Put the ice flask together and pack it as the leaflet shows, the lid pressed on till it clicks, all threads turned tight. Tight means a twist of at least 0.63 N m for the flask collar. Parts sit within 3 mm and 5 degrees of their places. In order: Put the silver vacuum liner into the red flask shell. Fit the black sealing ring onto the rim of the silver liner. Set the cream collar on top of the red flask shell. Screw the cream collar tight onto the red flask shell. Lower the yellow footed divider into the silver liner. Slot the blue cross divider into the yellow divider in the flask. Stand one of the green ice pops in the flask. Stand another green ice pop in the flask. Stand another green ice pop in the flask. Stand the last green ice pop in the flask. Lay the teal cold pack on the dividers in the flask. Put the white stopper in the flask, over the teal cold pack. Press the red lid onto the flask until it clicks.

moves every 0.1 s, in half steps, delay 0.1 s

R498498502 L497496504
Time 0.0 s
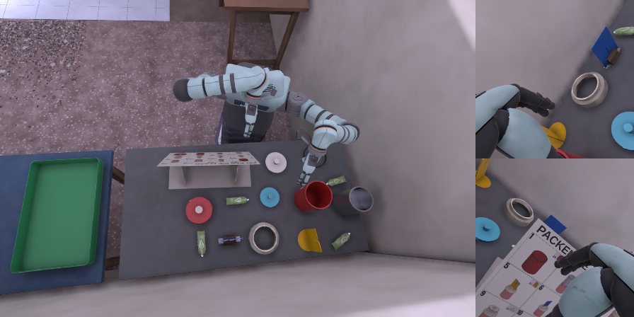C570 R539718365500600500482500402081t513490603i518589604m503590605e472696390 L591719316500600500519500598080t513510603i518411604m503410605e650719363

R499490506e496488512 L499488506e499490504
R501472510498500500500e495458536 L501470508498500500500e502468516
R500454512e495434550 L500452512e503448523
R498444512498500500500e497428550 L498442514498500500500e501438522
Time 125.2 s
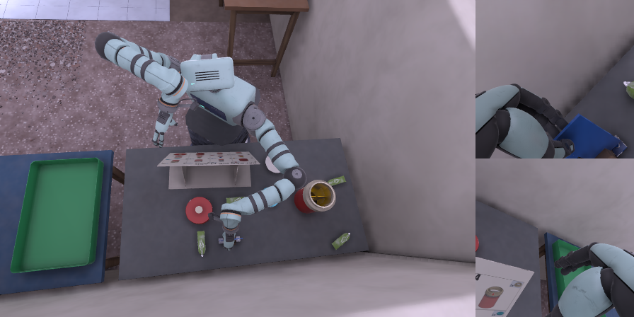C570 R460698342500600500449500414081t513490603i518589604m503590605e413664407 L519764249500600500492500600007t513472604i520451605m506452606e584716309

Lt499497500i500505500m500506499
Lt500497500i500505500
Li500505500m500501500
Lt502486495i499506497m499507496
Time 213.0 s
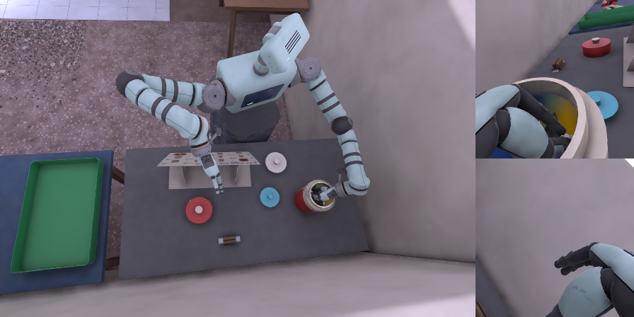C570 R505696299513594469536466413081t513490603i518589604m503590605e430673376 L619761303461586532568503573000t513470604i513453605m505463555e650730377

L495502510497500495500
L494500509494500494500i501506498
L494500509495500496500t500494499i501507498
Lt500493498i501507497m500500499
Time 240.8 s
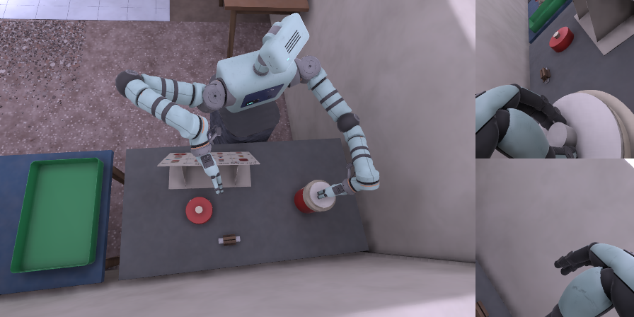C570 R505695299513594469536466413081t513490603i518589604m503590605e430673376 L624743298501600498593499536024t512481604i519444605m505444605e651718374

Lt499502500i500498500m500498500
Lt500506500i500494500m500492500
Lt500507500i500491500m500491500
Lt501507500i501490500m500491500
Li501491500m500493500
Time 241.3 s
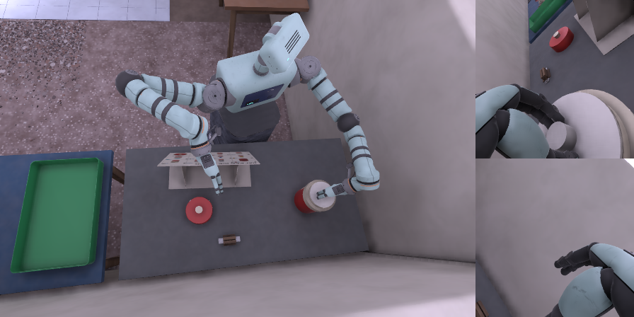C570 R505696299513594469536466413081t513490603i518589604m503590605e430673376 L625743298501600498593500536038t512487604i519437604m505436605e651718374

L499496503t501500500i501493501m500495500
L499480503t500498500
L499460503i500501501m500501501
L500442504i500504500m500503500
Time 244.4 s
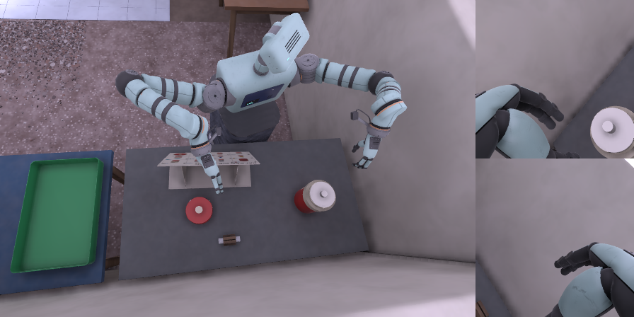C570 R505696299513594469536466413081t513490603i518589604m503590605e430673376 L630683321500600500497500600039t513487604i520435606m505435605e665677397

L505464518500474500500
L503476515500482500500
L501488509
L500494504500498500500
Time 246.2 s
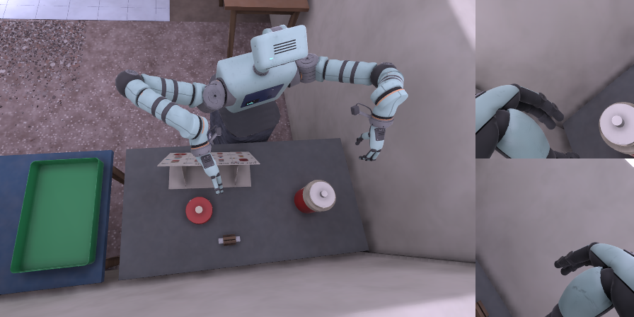C570 R505696299513594469536466413081t513490603i518589604m503590605e430673376 L630676324500600500478500598039t513487604i520435606m505435605e663669400

hold
hold
hold
hold
Ri501500500
Ri502500500m501500500
Rm502500500
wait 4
R501494503t500502501i500495501m500498500
R501492503t500507501i500490501m500492500
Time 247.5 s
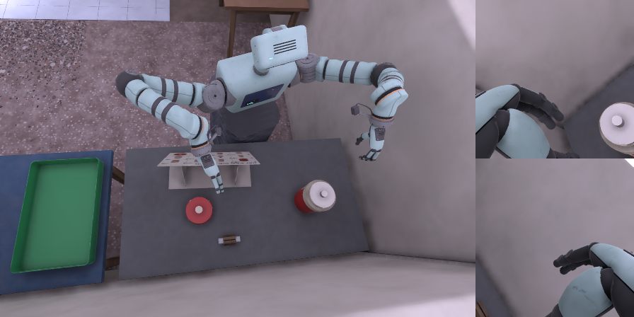C570 R505696299513594469536466413081t513490603i520589604m505590605e430673376 L630676324500600500478500598039t513487604i520435606m505435605e663669400

Rt500512501i500486501m500488500
R498496504t500512501i500488500m500488500
Ri500491500m500488500
Rt500506499i500496500m500495500
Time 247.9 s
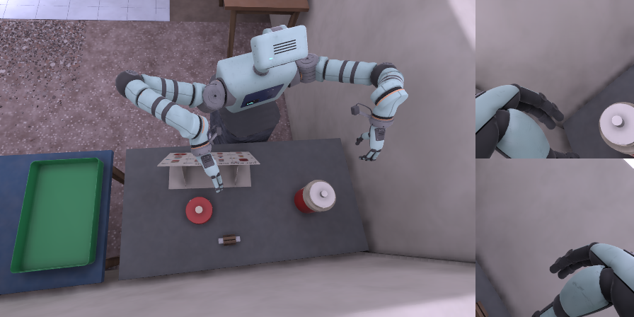C570 R505695299513594469536466413062t513501606i520574605m505577605e430673376 L630676324500600500478500598039t513487604i520435606m505435605e663669400

Rt500503498i500497500m500495500
Rt500498500i500499500m500499500
Rt500511500i500492499m500490499
Rt500502500i500499500m500498500
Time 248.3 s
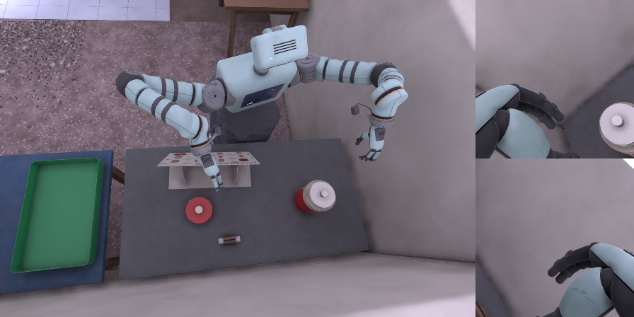C570 R505695299513594469536466413052t513505605i520569605m505571605e430673376 L630676324500600500478500598039t513487604i520435606m505435605e663669400

Rt500511499i500495500m500495499
Rt500499499i500504500m500503500
R500498500501502498500
R496506494510508491500t500496500
R491520481527520477500e499514471
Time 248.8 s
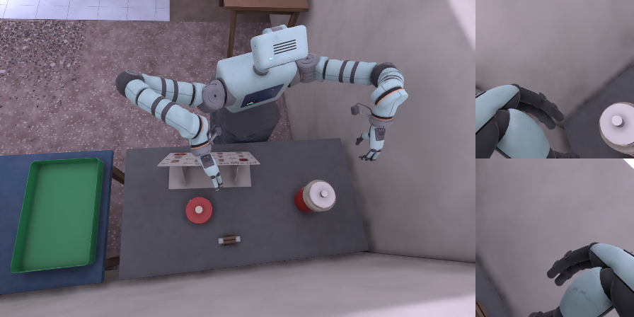C570 R505695298514594470535467412047t513510604i520570605m505569605e431673375 L630676324500600500478500598039t513487604i520435606m505435605e663669400

R487540469544536462500e499524454
R483562456561554452500e503528441
R484584450579570446500e512532425
R488606450593584448500
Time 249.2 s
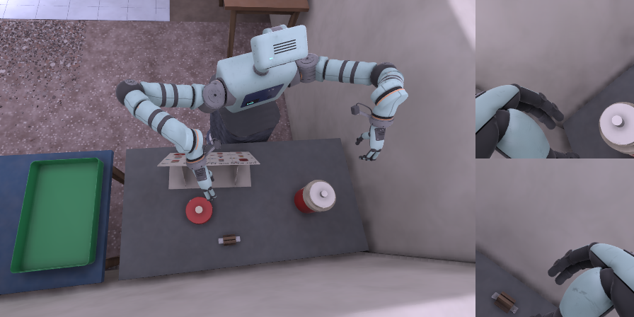C570 R502707291540592499497500400049t513508604i520570605m505570605e431679363 L630676324500600500478500598039t513487604i520435606m505435605e663669400

R493626454602598458500
R495640465607610473500e542538405
R494644478608618495500e557526404
R490632492603622519500e572518404
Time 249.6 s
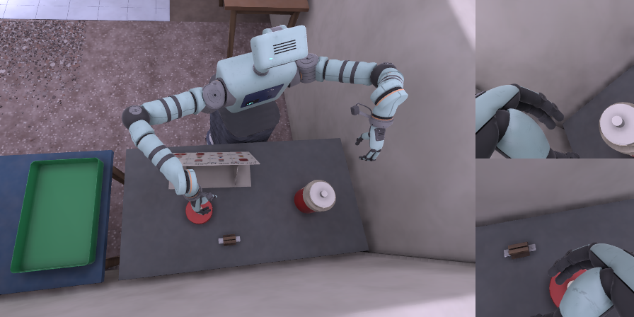C570 R501735282573566518445572458049t513508604i520570605m505570605e440687343 L630676324501600500478500598039t513487604i520435606m505435605e663669400

R482616501592624538500e578514415
R471590507577618555500e583508426
R465558507561610566500e585502436
R464526504546598571500e584496448
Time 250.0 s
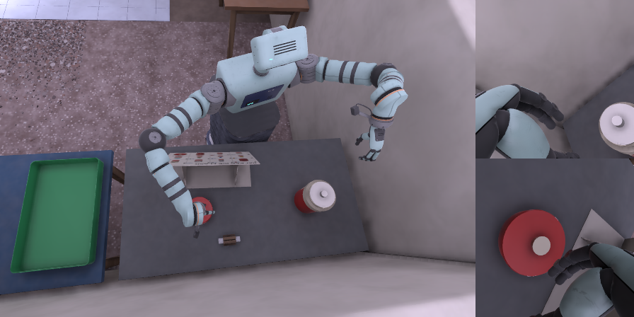C570 R496760281558582502437544564049t513508604i520570605m505570605e457688327 L630676324501600500478500598039t513487604i520435606m505435605e663669400

R467504501532584569500e579492461
R476488496518570561500e566492471
R483480495510554550500e554496479
R488482497505536535500e542496487
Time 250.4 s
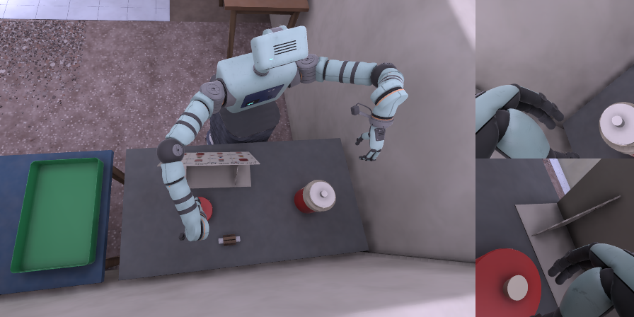C570 R488761280512599499478504597049t513508604i520570605m505570605e470686320 L630676324501600500478500598039t513487604i520435606m505435605e663669400

R494488500501518518500
R499494502500506506500
hold
hold
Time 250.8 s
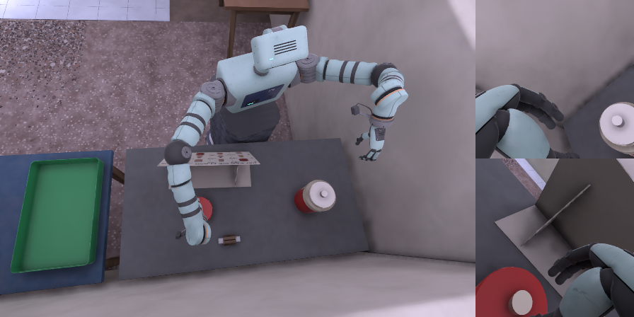C570 R486760279500600500490500600049t513508604i520570605m505570605e473686320 L630676324500600500478500598039t513487604i520435606m505435605e663669400

hold
R501514509
R503534514e491530496
R504548517
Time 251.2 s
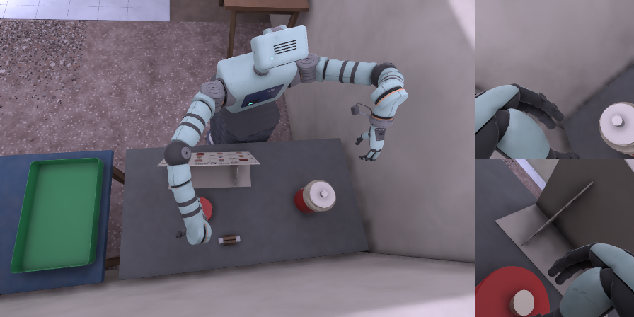C570 R486764281500600500490500600049t513508604i520570605m505570605e471688319 L630676324500600500478500598039t513487604i520435606m505435605e663669400

R501554520
R500550515
R502542512
R501534507500500500500
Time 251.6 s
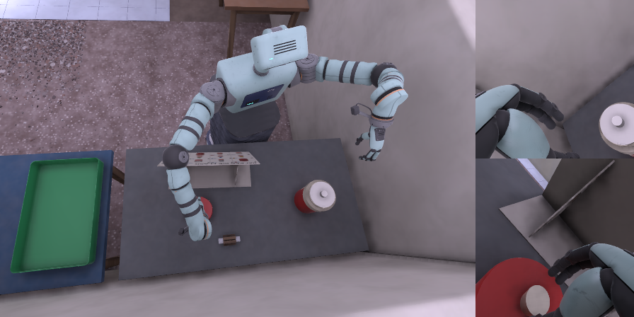C570 R487774283500600500490500600049t513508604i520570605m505570605e470693319 L630676324500600500478500598039t513487604i520435606m505435605e663669400

R503526503
R501512503
hold
R498496504500500500500
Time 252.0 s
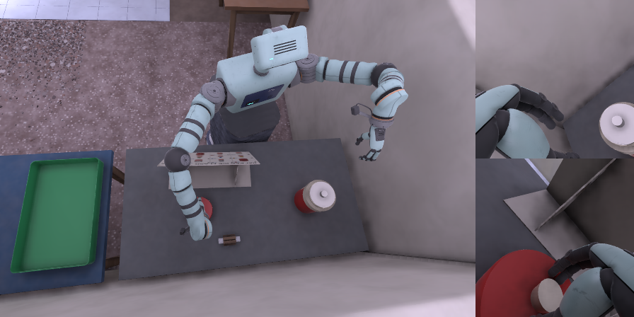C570 R487780284500600500490500599049t513508604i520570605m505570605e471697318 L630676324500600500478500598039t513487604i520435606m505435605e663669400

Rt500504500i500497500m500498500
Rt500506500i500495500m500495500
Ri500495500
Rt500505500i500495500m500495500
Rt500504500i500495500m500495500
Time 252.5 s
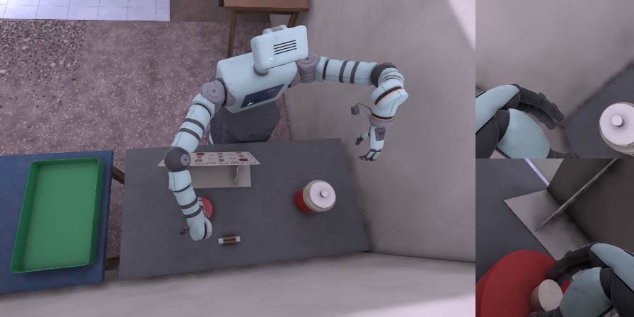C570 R487780284500600500490500599040t513513605i520566605m505566605e471697318 L630676324500600500478500598039t513487604i520435606m505435605e663669400

Rt500504500i500495500m500495500
Rt500504500i500496500m500496500
Rt500504500i500496500m500496500
Rt500504500i500496500m500496500
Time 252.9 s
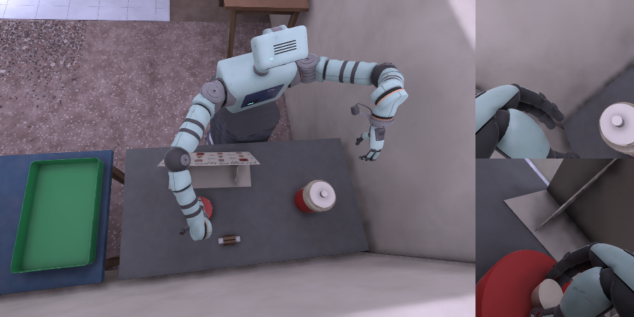C570 R487779284500600500490500599032t513517605i520561605m505561605e471697318 L630676324500600500478500598039t513487604i520435606m505435605e663669400

Rt500504500i500496500m500496500
Rt499500500i500496500m500501500
Rt500504499i500499500m500499500
Rt501511497i500496499m500496498
Rt501517496i499494499m500493498
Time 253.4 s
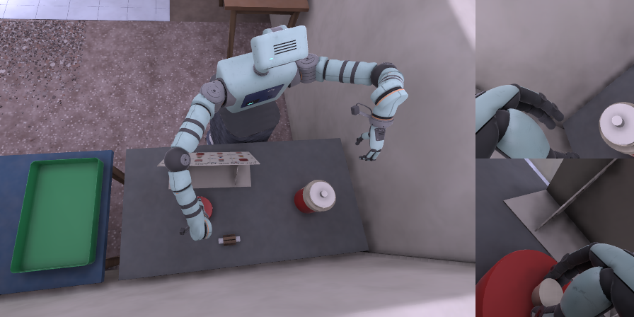C570 R487780284500600500490500599025t513520604i520558605m505558605e471697318 L630676324500600500478500598039t513487604i520435606m505435605e663669400

Rt501512497i499495498m500494498
Rt501512497i499494498m500494498
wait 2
R506476502
R514456504500504500500
R536448506500512500500
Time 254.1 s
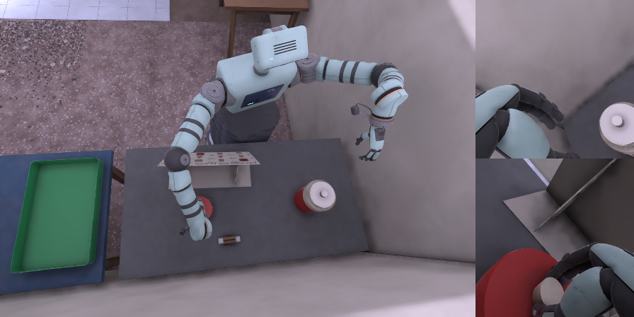C570 R487777283500600500490500600024t513521604i520558605m505558605e470694318 L630676324500600500478500598039t513487604i520435606m505435605e663669400

R563446511500520500500t501512497m500493498
R586446512500528500500t501514497i499493499
R603450512500534500500t501516496i499492499m500492498
R609454513500536500500t501517495i499491498m500491497
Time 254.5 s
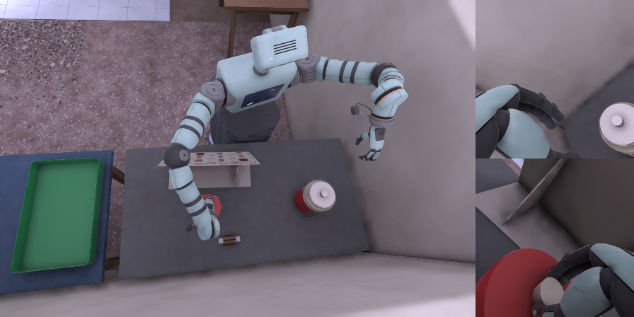C570 R503765285500600500508500600024t513521604i520558605m505558605e473690318 L630676324501600500478500598039t513487604i520435606m505435605e663669400

R611454514500536500500
R611454515501536498500e535488493
R609452515499536497500
R611452515499536497500
